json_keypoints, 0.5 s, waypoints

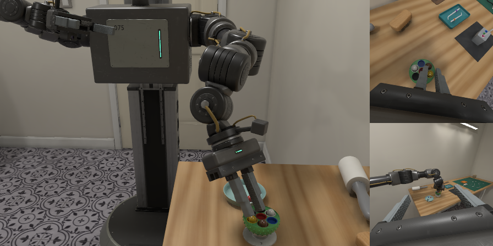R 442 -46 360, 50 86 -7, 85 -47 25, 110. L 791 341 76, 47 38 -79, 63 -78 0, 18. Camera 1322 260 474, -92 -8 -39, -8 100 -2
{"right": {"points": [382.0, -149.5, 368.7, 387.0, -15.4, 343.8, 497.0, -76.4, 376.6]}, "left": {"points": [733.9, 294.9, 171.2, 802.9, 326.1, 76.1, 778.8, 355.8, 76.1]}}

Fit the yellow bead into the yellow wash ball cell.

{"right": {"points": [381.6, -149.4, 368.7, 386.6, -15.3, 343.8, 496.6, -76.4, 376.7]}, "left": {"points": [690.1, 305.5, 232.7, 778.1, 298.5, 140.7, 741.6, 376.6, 140.3]}}
